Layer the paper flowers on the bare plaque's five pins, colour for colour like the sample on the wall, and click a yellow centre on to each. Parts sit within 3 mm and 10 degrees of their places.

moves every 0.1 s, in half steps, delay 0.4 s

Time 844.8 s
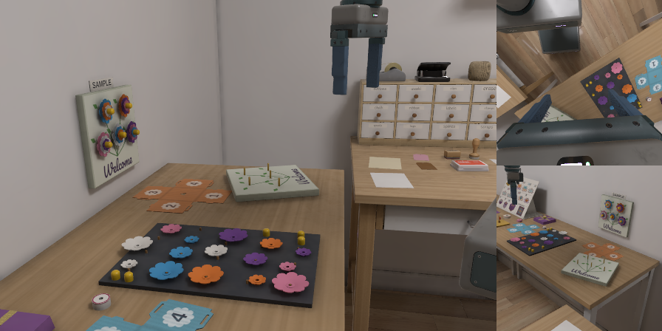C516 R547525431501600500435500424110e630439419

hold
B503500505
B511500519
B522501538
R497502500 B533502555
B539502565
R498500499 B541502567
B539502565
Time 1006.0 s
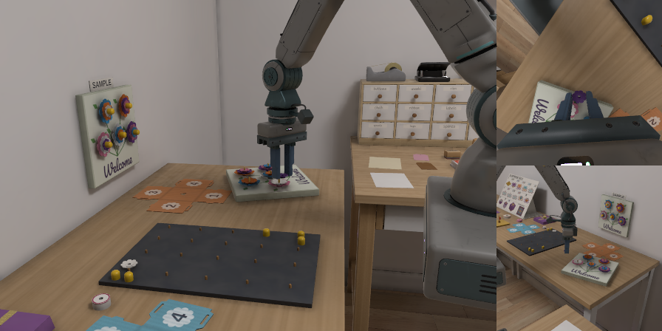C516 R520581492501600500417500444026e561455449

R499508504500500500500
hold
R500500500
hold
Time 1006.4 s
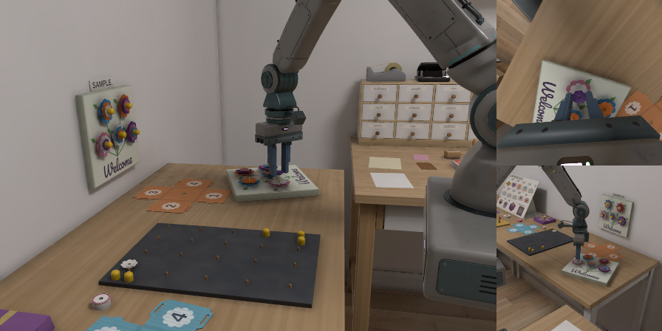C516 R520584505500600500414500449026e557461458

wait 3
R501502498
R501506498500502500500
R500508500
R500506500
R500504500
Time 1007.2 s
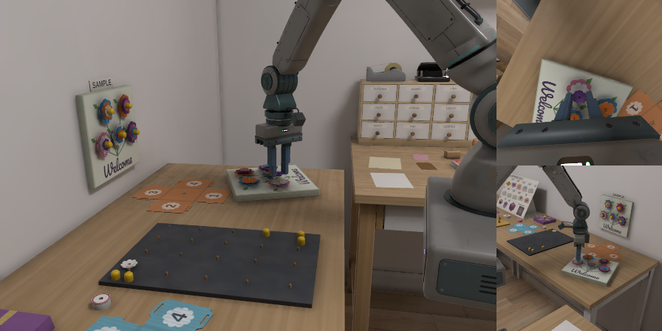C516 R520585505500600500414500449026e556461459

R503504500
R502506501
R500506500
hold
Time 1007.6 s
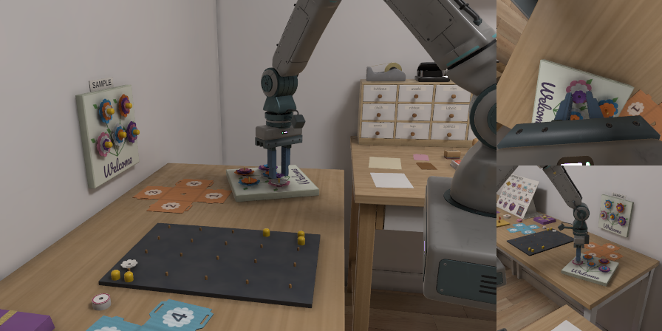C516 R520586505500600500414500449026e556461459

hold
hold
R500502500
R500506500
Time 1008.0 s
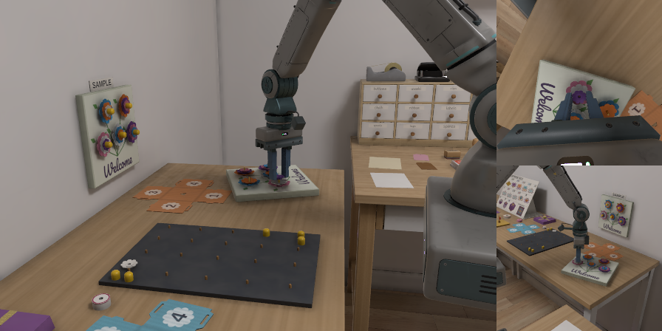C516 R520587505500600500414500449026e555462459

R500508500
R500506500500500500510
R500504500500500500505
hold
hold
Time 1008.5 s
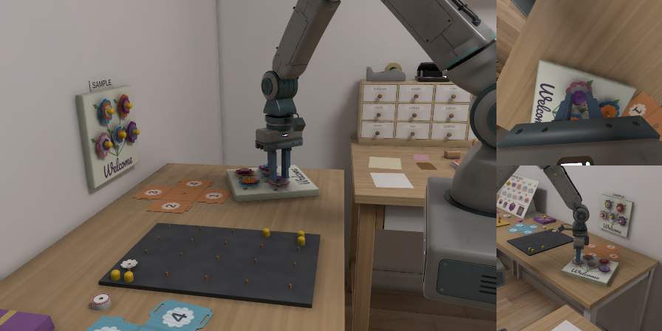C516 R520588505500600500414500449026e555462460

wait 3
R500486500
R500476497
R487470484500498500500
R475476465
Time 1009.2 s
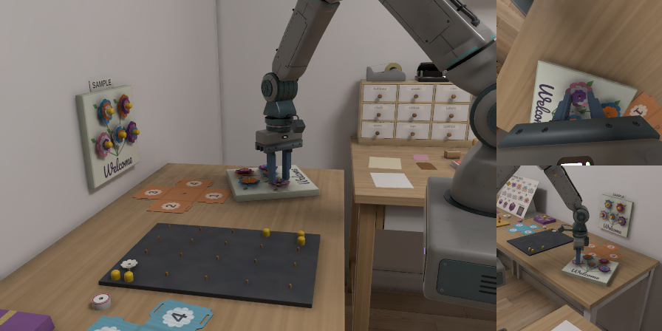C516 R520589505500600500414500449031e555463460

R454480443500496500500
R440484425500496500500
R431488415500496500500
R429492411
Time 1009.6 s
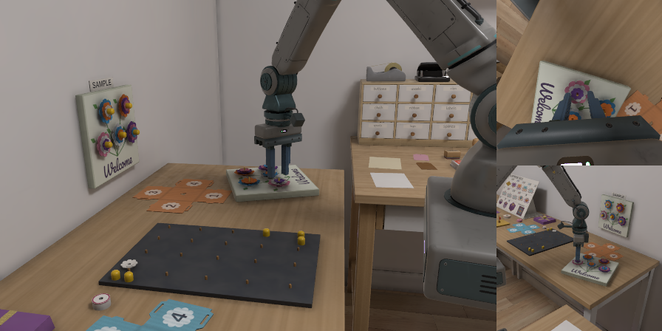C516 R517584502500600500414500449031e556460456

R429494411500496500500
R429496411
R429498411500496500500
R429498411
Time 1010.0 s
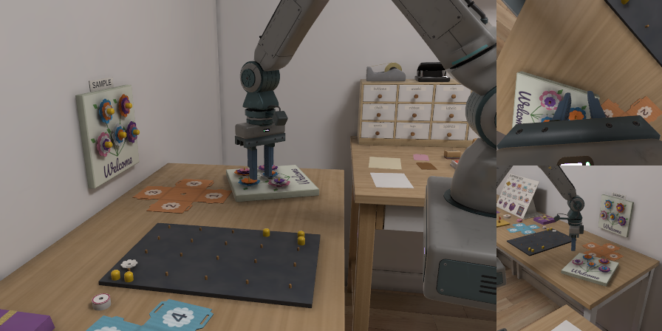C516 R504581486500600500415500447031e553460446

R432500410499496502500
R432500410
R431502412
R429504411500498500500
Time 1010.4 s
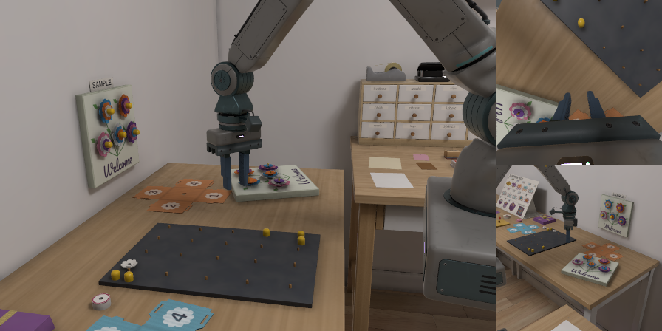C516 R490580467500600501417501445031e547462437

R429506411500496500500
R429506411
R431508412499496502500
R431510412
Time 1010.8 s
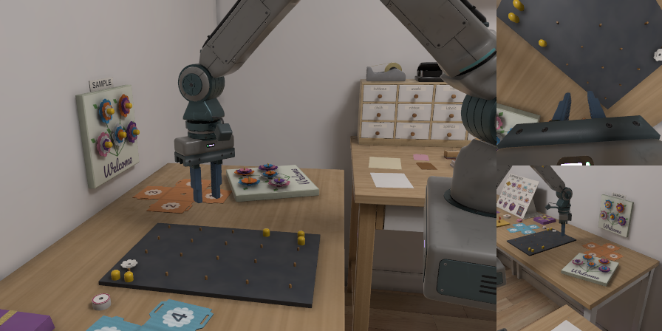C516 R476581449500600500418500443031e542467428

R432514413500496500500
R435518416
R446524430
R461524451
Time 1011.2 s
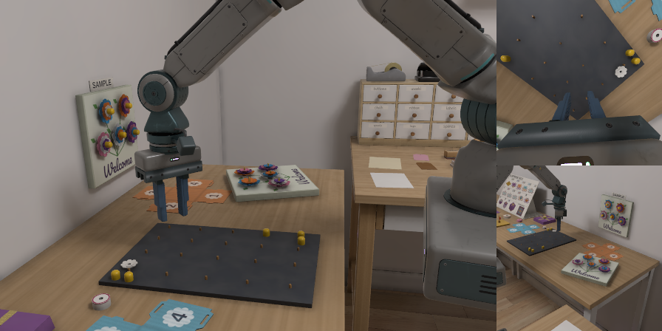C516 R461582431500600500419500441031e535476420

R478520473499498502500
R491512489
R497506500
hold
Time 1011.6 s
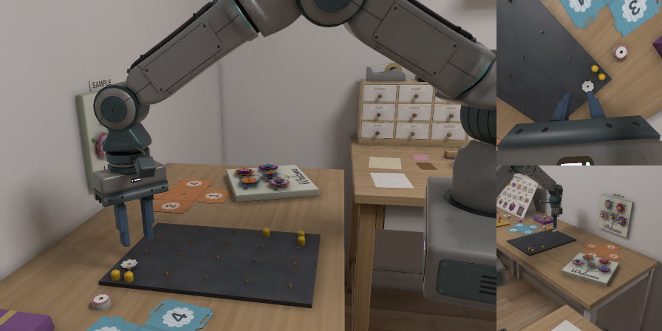C516 R450587416501600501420501440031e528487413

hold
hold
hold
hold
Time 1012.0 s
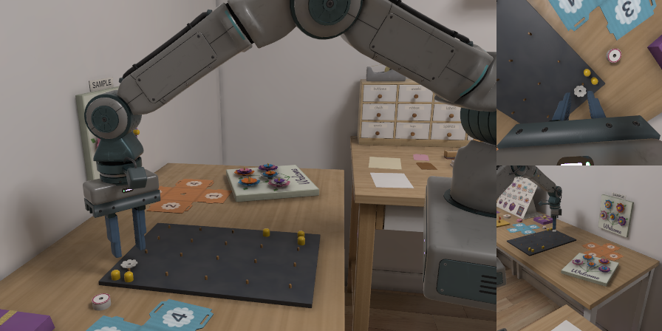C516 R449589415500600500420500440031e527489413

hold
R498510499500502500500
R498520499
R498528499
R500524500
R500518500
R500512500
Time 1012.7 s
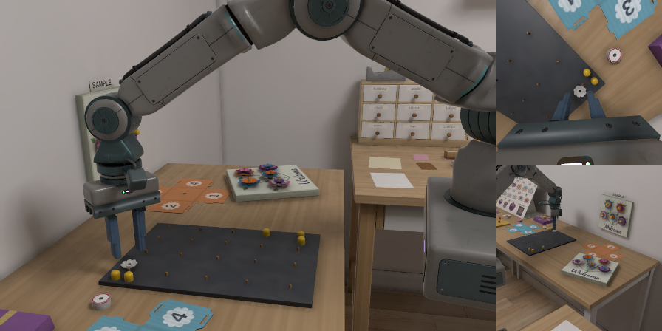C516 R449591415500600500420500440031e527490413

hold
hold
R500500500500500500497
hold
